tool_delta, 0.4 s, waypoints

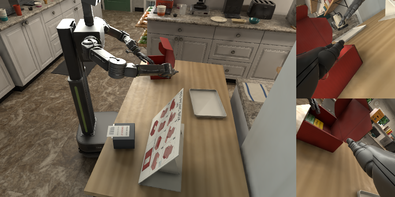R 162 768 1151, 8 98 20, 37 -21 90, 25, tips 47 87 62, 23 120 81, 4 129 85, -15 120 85, -33 103 71. L -16 812 1396, 14 91 -38, -85 31 42, 25, tips 47 -87 62, 22 -120 81, 3 -129 85, -15 -121 82, -34 -104 70. Base. Camera 1757, 2 63 77, 100 -3 0

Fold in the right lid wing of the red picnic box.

R467552510500500499499t500501499i500499501m500500499r499502497 L492510537500500499500t500500500i500500500m500501501r500500500l500500501
